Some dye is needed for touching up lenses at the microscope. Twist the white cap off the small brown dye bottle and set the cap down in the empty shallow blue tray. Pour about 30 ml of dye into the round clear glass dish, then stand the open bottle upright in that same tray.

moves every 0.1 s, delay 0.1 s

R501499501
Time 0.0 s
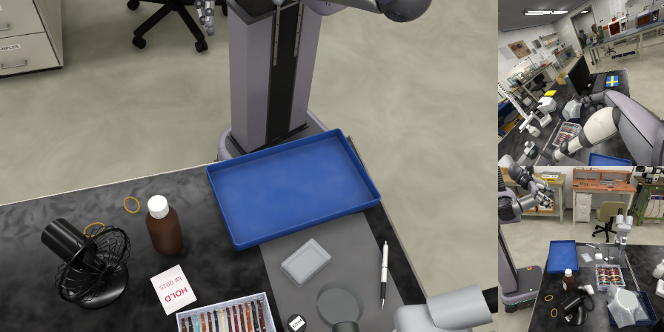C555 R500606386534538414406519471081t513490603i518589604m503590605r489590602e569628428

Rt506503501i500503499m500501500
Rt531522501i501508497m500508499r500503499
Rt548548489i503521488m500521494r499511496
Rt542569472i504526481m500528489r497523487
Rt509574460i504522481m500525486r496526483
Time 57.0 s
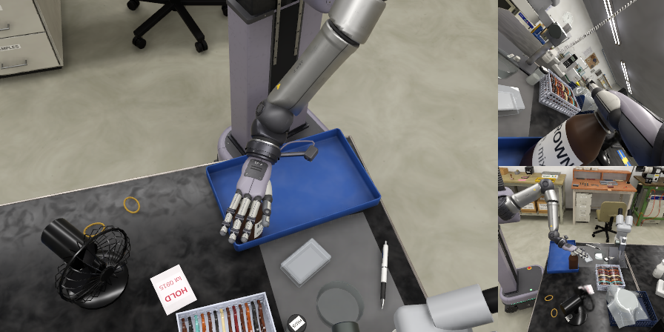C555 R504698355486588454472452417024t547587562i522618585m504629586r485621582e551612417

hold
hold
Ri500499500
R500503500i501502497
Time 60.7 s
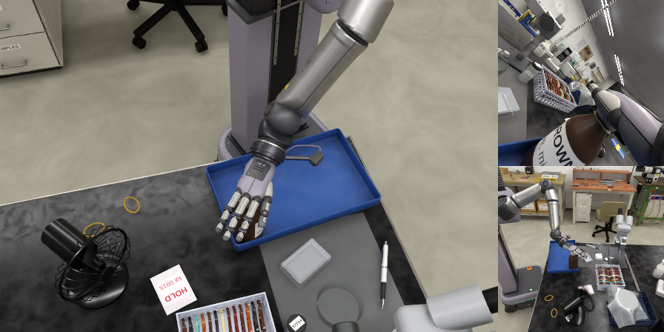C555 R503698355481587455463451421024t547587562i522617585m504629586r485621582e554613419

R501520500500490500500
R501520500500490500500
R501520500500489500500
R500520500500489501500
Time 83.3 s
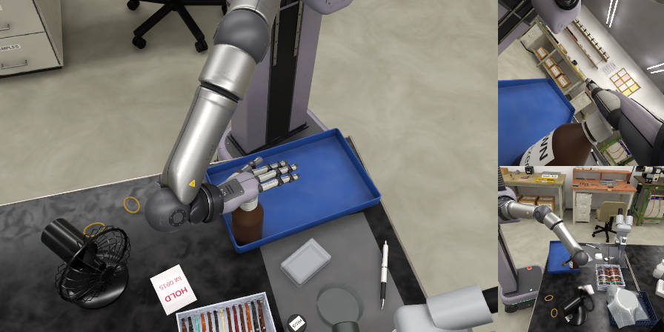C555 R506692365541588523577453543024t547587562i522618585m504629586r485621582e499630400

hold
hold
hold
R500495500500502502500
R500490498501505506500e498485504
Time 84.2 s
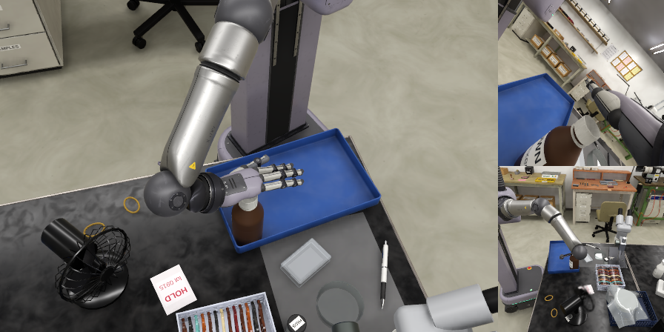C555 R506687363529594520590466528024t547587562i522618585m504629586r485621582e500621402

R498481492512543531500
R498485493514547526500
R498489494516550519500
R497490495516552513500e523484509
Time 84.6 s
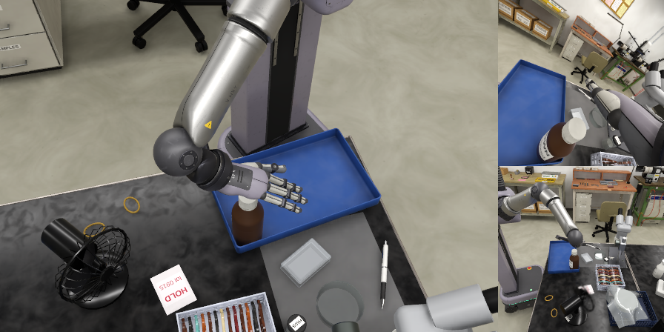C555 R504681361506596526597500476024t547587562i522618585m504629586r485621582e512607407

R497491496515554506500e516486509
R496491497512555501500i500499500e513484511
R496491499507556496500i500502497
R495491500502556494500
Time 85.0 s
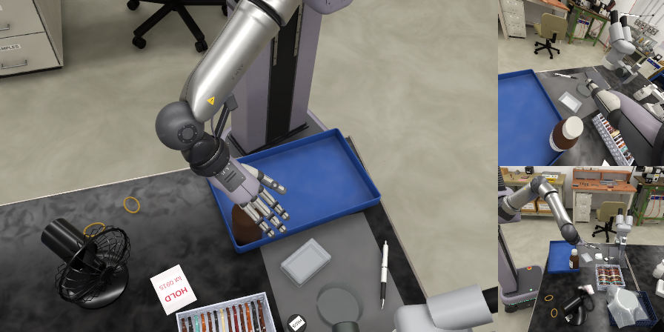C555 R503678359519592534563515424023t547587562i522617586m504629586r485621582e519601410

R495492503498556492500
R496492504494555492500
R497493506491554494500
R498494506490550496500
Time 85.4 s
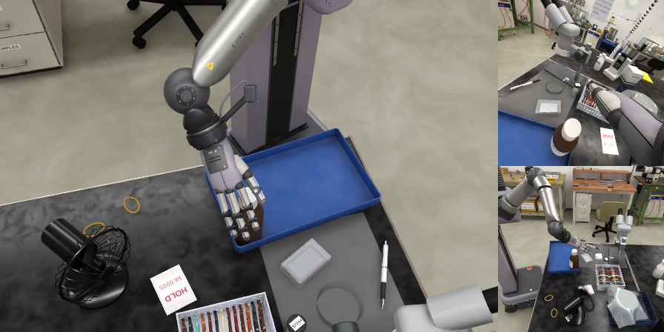C555 R502675359544589510504510401024t547587562i522618585m504629586r485621582e524594417

R499496507492541498500
R500497505494529498500
R500498503496516499500
R500499501498507500500
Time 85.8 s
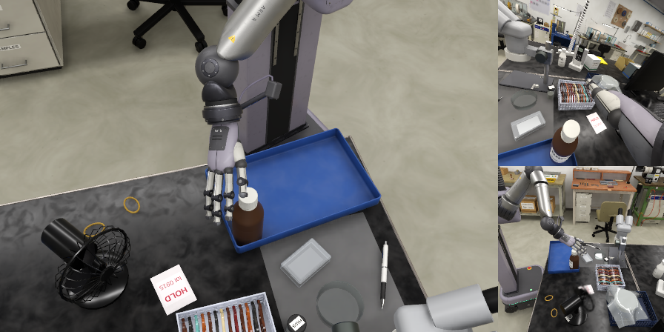C555 R502674360544588481459501409024t547587562i522618585m504629586r485621582e534589425

hold
hold
hold
Rt503499501i501501498
Rt516484510i500494506m500495506r500493507
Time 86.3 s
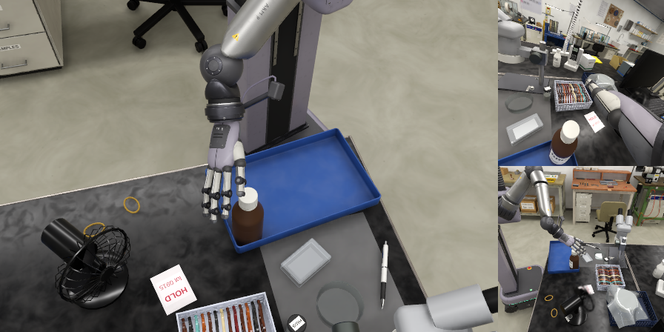C555 R502674360544587478455500410024t547587562i522618585m504629586r485621582e536589426

Rt518460525i499483513m501482513r502462519
Rt499437537i498478516m502473517r505425505
Rt463424533i498479512m502468513r506425471
Rt454439518m501478506r504453458
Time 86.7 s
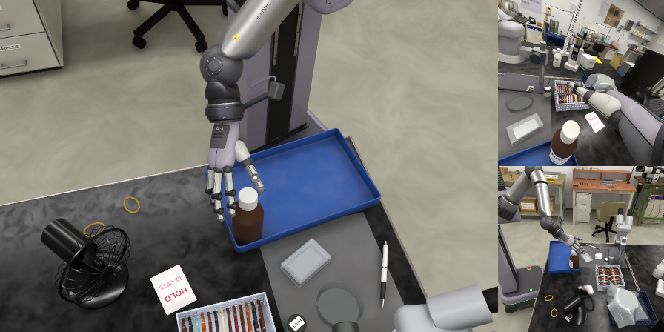C555 R502674360544587479456500410042t564552586i521602598m505612599r487580601e536589426

Rt464463504
Rt484483497i500498501
Rt490493498r500500495
R501500501t494510500i500489501m500491500r500501496
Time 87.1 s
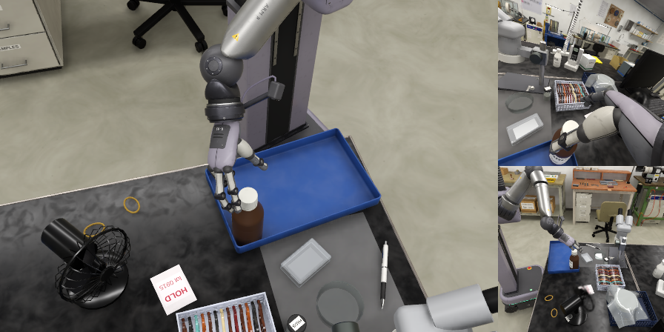C555 R502674360544587479456500410081t519492604i520589604m505590605r491533559e536589426

R501503501t496513501i500488501m500487500
R501507501i500488500m500488500
R500512501i500491500m500488500
R500515501t500503499i500495500m500495500
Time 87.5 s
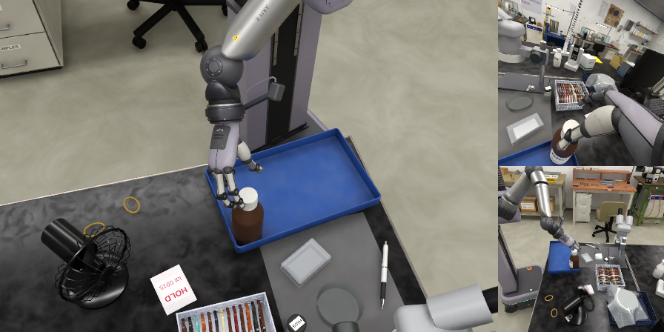C555 R502675360544587479456500410063t513501606i520577605m505578605r491534555e536590425

R500517501t500503498i500496500m500495500
R501515501t500499500i500497500m500497500
R501512501t500512500i500491500m500490499r500500498
R501507501t500503500i500499500m500499500r501500500
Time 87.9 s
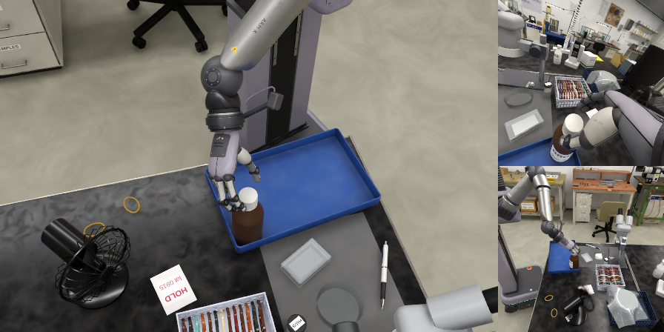C555 R502680360544587479456500410053t513506605i520571605m505571605r491534555e535593422

Rt501515498i500495499m500495499r500500499
Rt500497500i500504500m500504501r500500501
Rt500495500
hold
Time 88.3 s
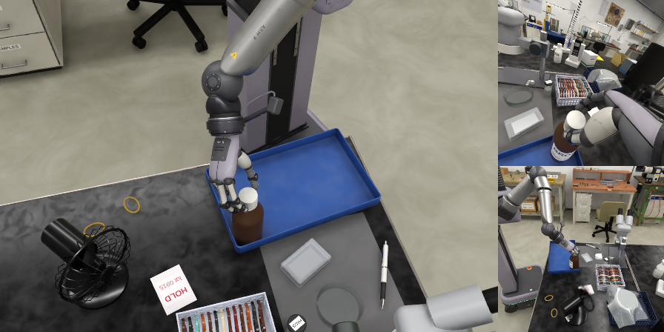C555 R502683360544587479456500410038t513515604i520566605m505566605r492534555e535594421

Ri500502500m500502500
hold
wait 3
Rt500505500i500495500m500495500
hold
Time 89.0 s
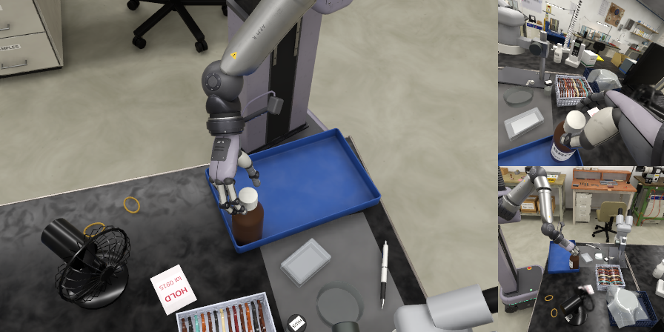C555 R502682360544587479456500410050t513508605i520570605m505571605r492534555e535594421

Ri500495500m500495500
Rt500504500i500495500m500495500
Rt500504500i500495500m500495500
Rt500504500i500495500m500495500
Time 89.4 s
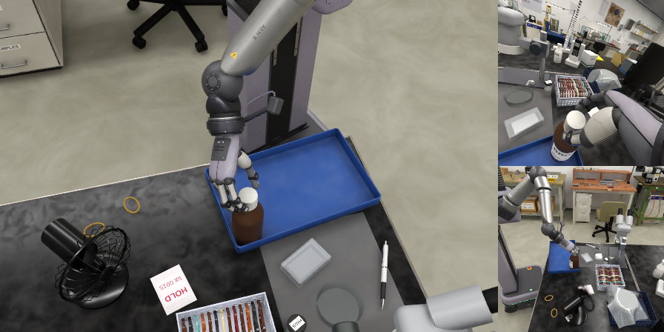C555 R502682360544587479456500410037t513514605i520564605m505564605r492534555e535594421

Rt500505500i500495500m500495500
Rt500505500i500495500m500499500
Rt500502500i500495500
Rt500507498i500497499m500495498
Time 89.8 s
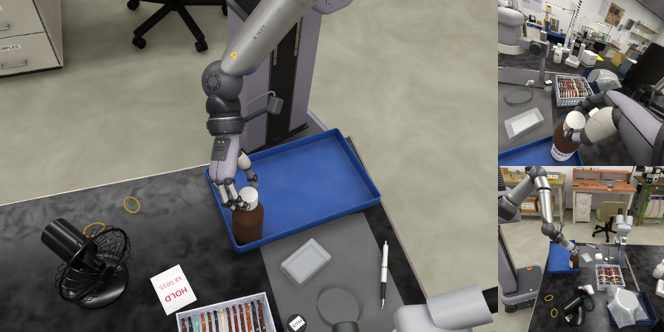C555 R502682360544587479456500410030t513517605i520559606m505561606r492534555e535594421

Rt501521494i499490497m499489496r500500498
Rt503533487i498484495m499484494
Rt504535485i498482494m499482493r500500498
Rt504535485r500500498
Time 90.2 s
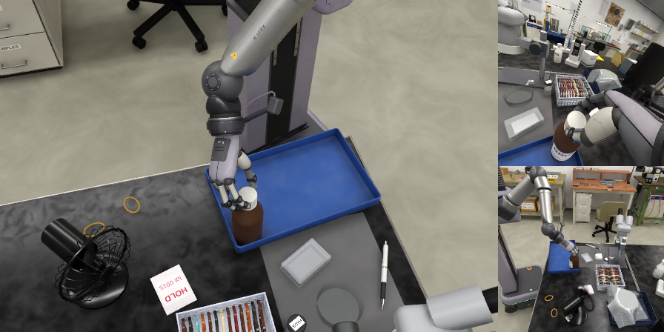C555 R502683360544587479456500410026t513520604i520557605m505559605r492534554e535594421

Rm500481493r500500498
Ri497482494r500500498
Rt504534485r500500498
hold
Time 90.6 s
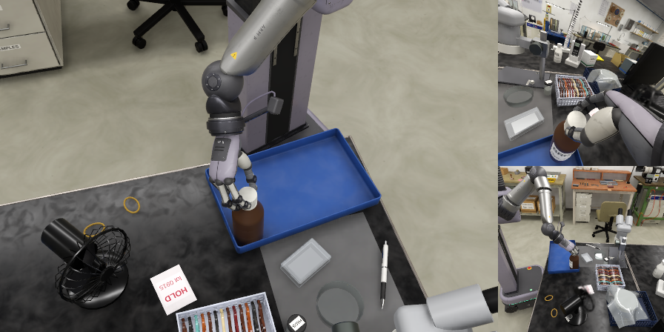C555 R502683360544587479456500410025t513520604i520557605m505559605r492534551e535594421

R501496501r500500498
R501492501500500501500
R500484501501501502500r500501498
R500476501502501504500
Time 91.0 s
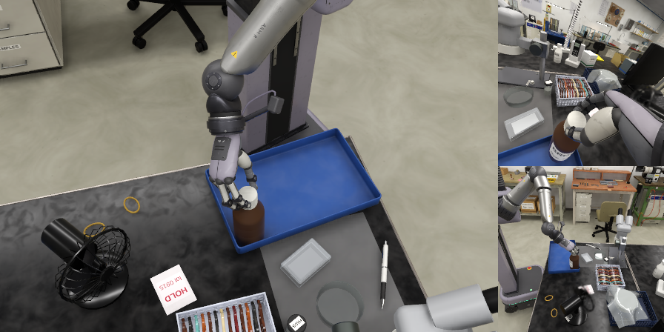C555 R502681360543588479456500410025t513520604i520557605m505559605r492534549e535593421

R495473500502505504500
R488474497502511504500r500501499e507491515
R479481494501520503500
R472488492501528502500
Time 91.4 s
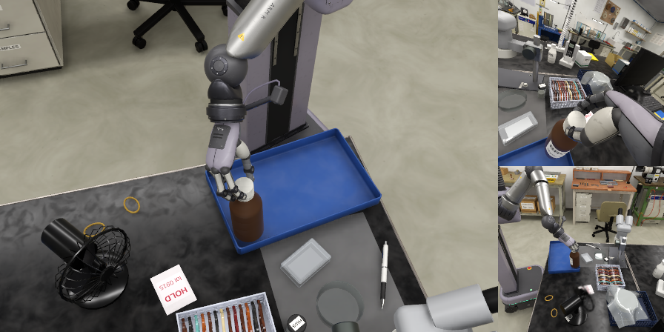C555 R499674359537590478449501414025t513520604i520557605m505559605r492536548e537589427

R470495491500535501500
R470499492500539500500
R471501493500539500500
R472503493500538500500
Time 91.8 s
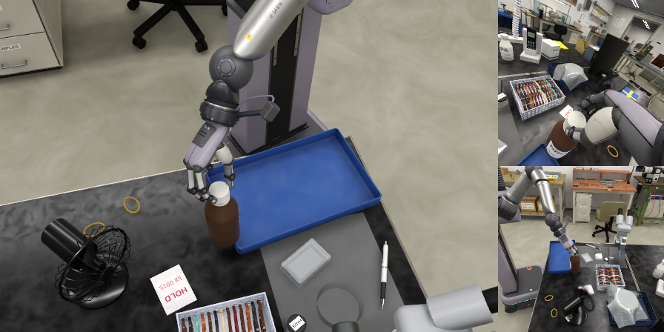C555 R489672355525591466419501441025t513520604i520557605m505559605r492536547e538589428

R476507494500534500500e456489495
R482513496499528501500e473502488
R489517498500520501500e494512484
R495517499500513501500
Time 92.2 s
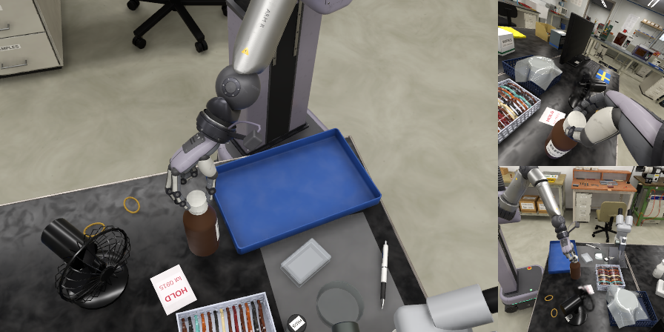C555 R480676353511591459403501476025t513520604i520557605m505559605r492536547e526586426

R498512500500507500500
hold
hold
hold
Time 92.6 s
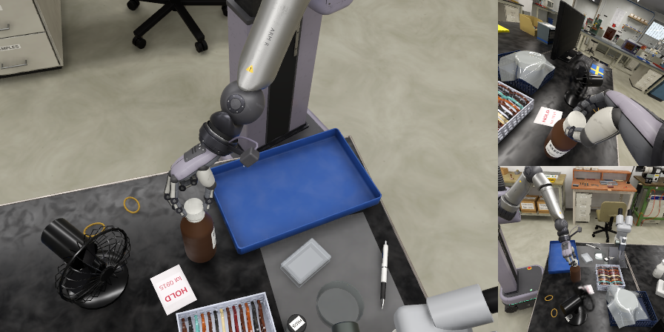C555 R479680352507591458401501485025t513520604i520557605m505559605r492536547e527589422

hold
hold
hold
R500500501
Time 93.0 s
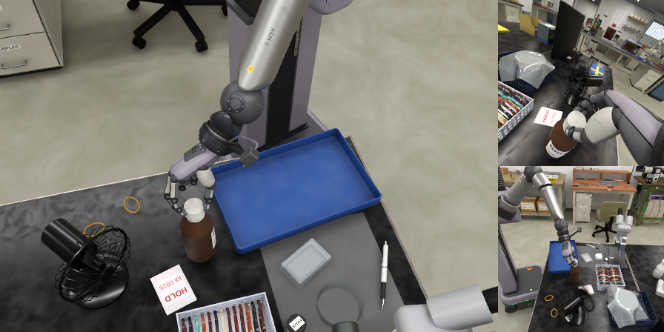C555 R479680352507591458401501485025t513520604i520557605m505559605r492536547e527590422

R501503501501500500500
R501507501
R501509501502499501500
R500509501501495501500
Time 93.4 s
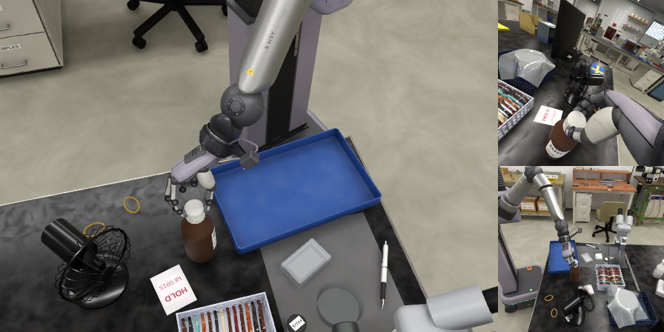C555 R479682352507591459401501485025t513520604i520557605m505559605r492536547e527590421

R499507501501489501500
R499505501500479500500e535527489
R499504501501471499500e537537485
R499503500500464500500e527538483
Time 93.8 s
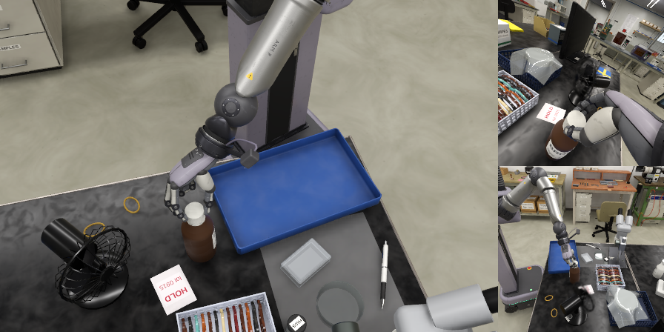C555 R479684352512591461405500470025t516520604i520557605m505558605r492536547e533595419

R499503499500460500500
R499503499500459500500
R499503498500458500500e472511482
R499503498500458500500
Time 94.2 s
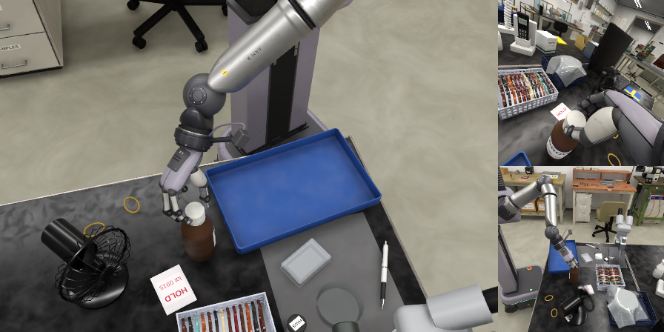C555 R479684352528591471428500431025t516520604i520557605m505558605r492536547e538605413

R500503498500458500500
R500503499500458500500t499534485i498482493m499483493
R500503499500458500500
R501503499500459499500
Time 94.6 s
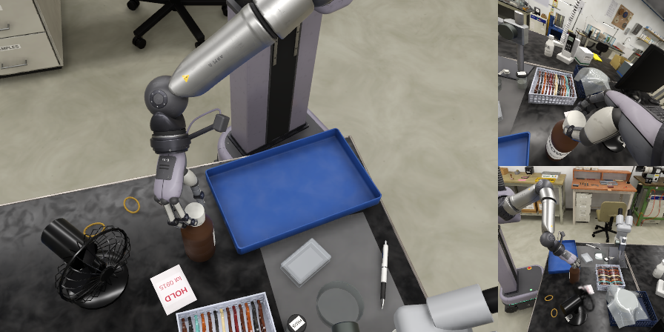C555 R479684352538592487468499405025t515520604i521556605m505558605r492536547e526607408

R501503499501459499500
R501503499501459500500
R501503499500458500500
R502503499500458500500
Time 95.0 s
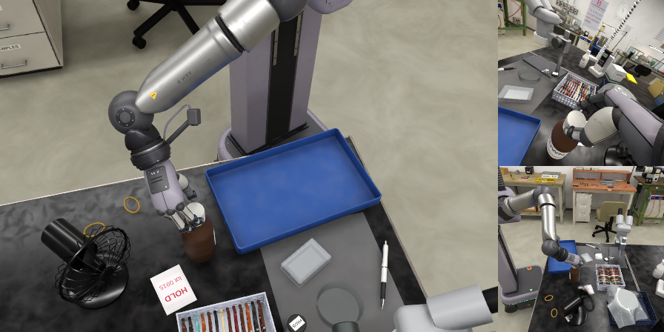C555 R479684351540591507516500401025t515519604i521556605m505558605r492536547e513611405

R502503499500459500500
R502502500500462500500
R502501500500466500500
R501497501500475500500
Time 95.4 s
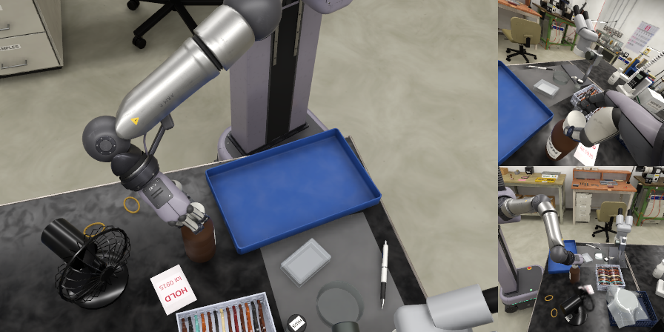C555 R479684352533592524559500419025t515519604i521556605m505558605r492536547e503618403

R501492501500483500500
R501487501
R501483501
R501484501
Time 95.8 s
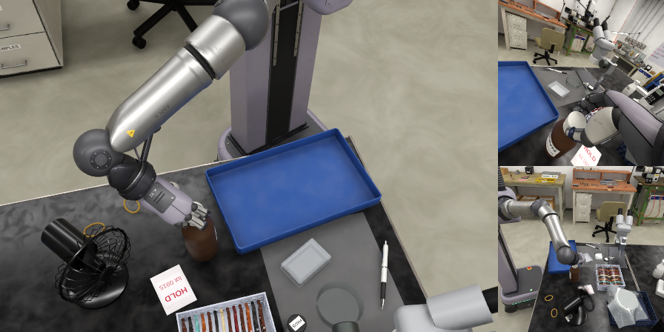C555 R479682352527591530574500432025t512520604i521556605m505559605r492536547e499622402

R501488501
hold
R500496501
hold
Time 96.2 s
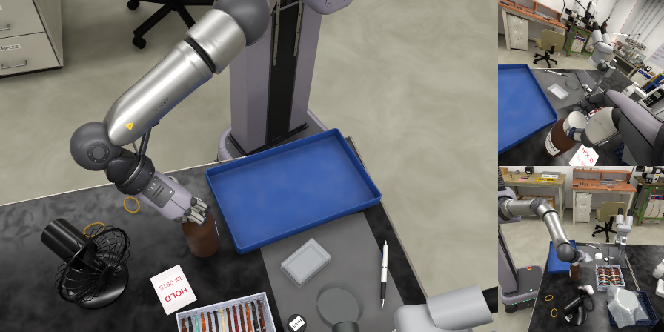C555 R479678351527592530574500432025t511520604i521556605m504559605r492536547e499620403

hold
R501498501
hold
Rt506534486i496483494m500481492
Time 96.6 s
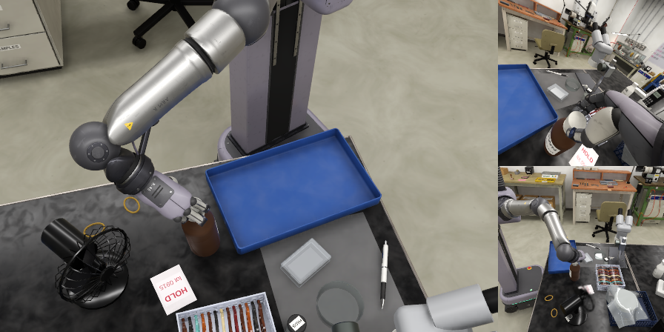C555 R479678351527591530574500432025t510520604i521555605m504559605r492536547e499620403

hold
hold
hold
hold
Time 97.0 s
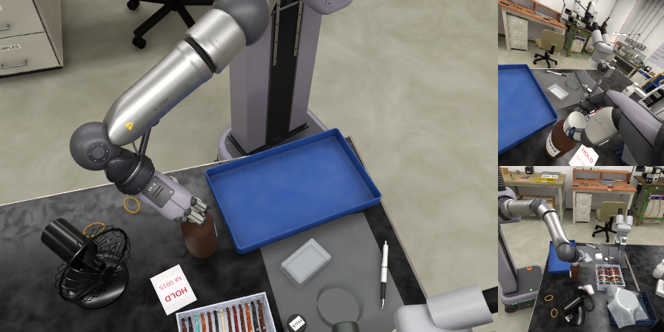C555 R479678351527591530574500432025t511520604i520556605m504559605r492536547e499620403

hold
Rt506535485
hold
R500499502500505500500
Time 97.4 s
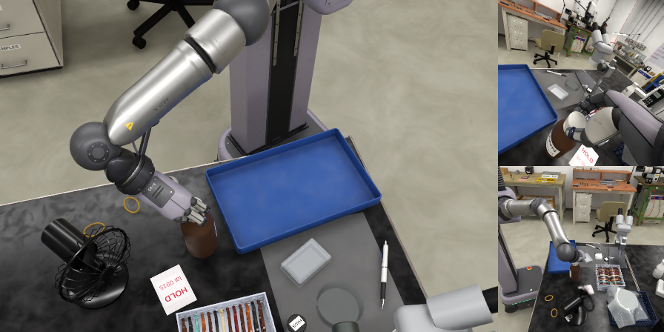C555 R479678351527591530574500432025t512520604i520556605m504559605r492536547e499620403

R500499502500511501500
R501500502499521502500
R501501502499529504500
R501502503499536504500
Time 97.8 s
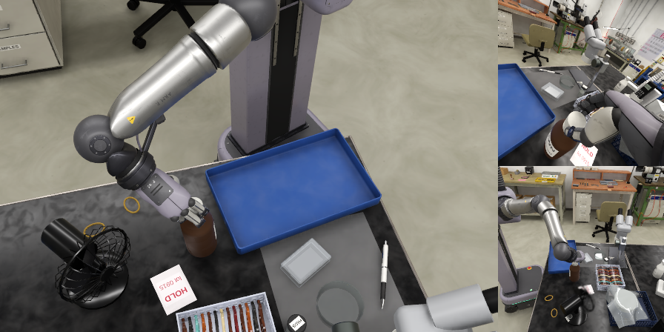C555 R479679351531592525563500422025t513520604i520556605m504558605r492536547e502618403

R500503503499540504500
R500503504499541504500
R500504503500542503500
R500504503501542502500
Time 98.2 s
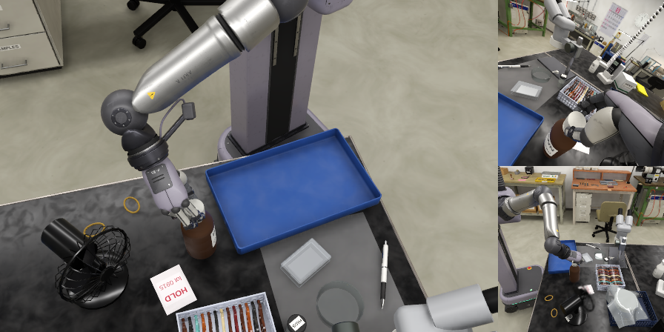C555 R479680352534594509521502402025t513520604i520556605m504558605r492536547e513611405

R500504503501541501500
R500504503500537501500
R500505503500532501500
R500506502500521500500t503535485
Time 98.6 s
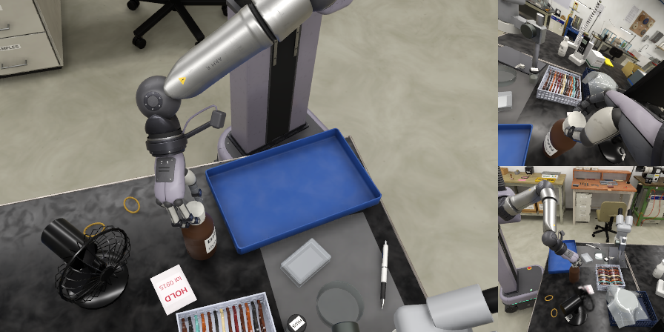C555 R479682352534594493474502404025t513520604i520556605m504558605r492536547e526607408

R501507501500509500500
R501506501500495500500
R500507501500484500500e487509492
R500507499500474500500e478510490
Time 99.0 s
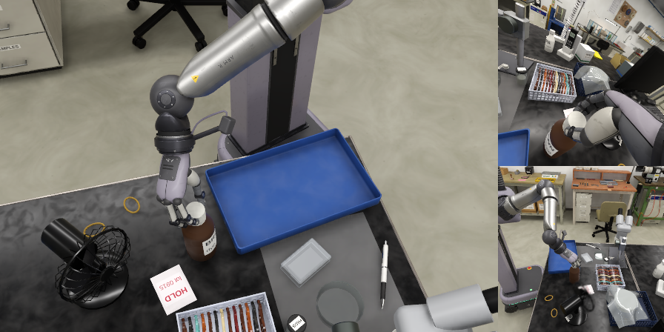C555 R480684352533594489464502407025t514519604i520556605m504558605r492536547e530608409

R500506498501468500500t501535485m501484493
R501505498501464500500
R501505499501463500500
R501505500500462500500t498535485m499486495
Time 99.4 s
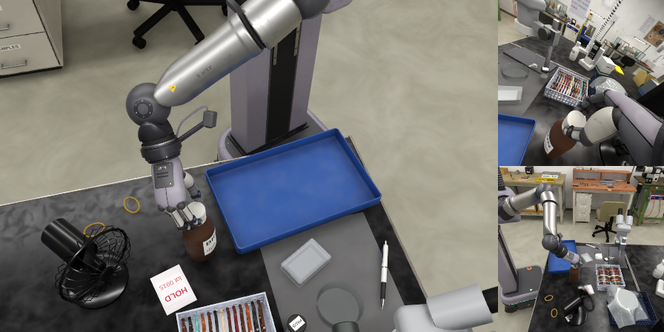C555 R479684352534594501499502400025t516519605i520556605m507557604r492536547e522610406

R501505500500462500500
R502505500500462500500
R502505500500463501500
R501504500500465501500
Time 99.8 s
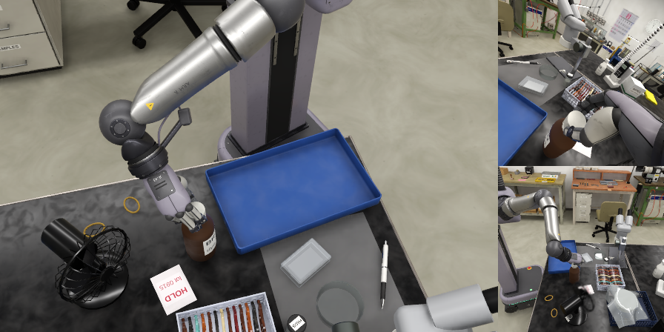C555 R480684352531594515541501409025t515519604i520556605m507557605r492536547e511615403

R501502500500470500500
R501498501501478500500
R501493501501486500500
R501488501
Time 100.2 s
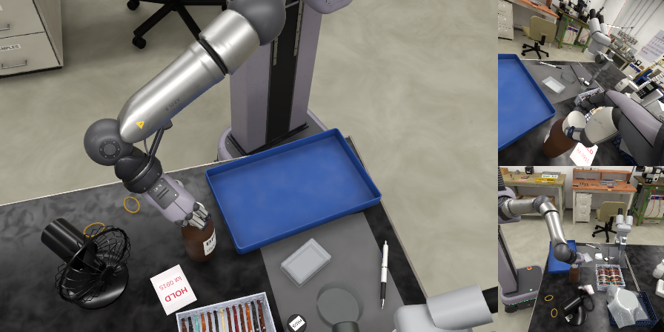C555 R480683352524594524568502427025t513519604i520556605m507558605r492536547e505620402

R500484501m498483493
R500484502
R501489502t507534486m498481492
R501494501
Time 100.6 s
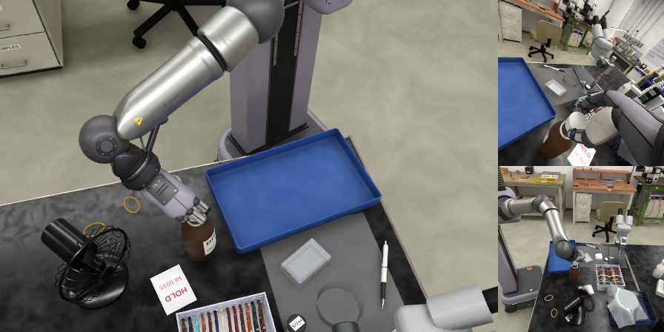C555 R480679352523594526571502430025t508520604i520555605m506559606r492536547e504619402

Rt508534486
hold
hold
R502497504499501500500
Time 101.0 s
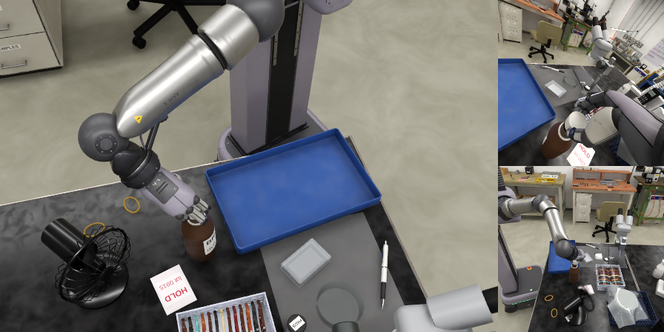C555 R480678352523594526571502430025t511520604i520556605m505559605r492536547e504618402

R505495508499503500500
R512495518500509499500t507535485
R520496529500515498500
R527504540500521498500t506532487i497484494m500483493
